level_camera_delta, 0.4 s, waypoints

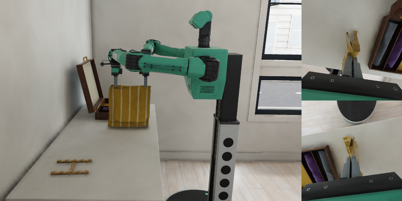R -29 367 1818, 0 100 -1, 2 -1 -100, 2. L -234 368 1817, -1 100 0, -2 0 100, 3. Base. Camera 686, 0 25 97, 100 -2 0

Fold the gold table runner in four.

R500534464500500500503 L500535464500500500503 B500500500
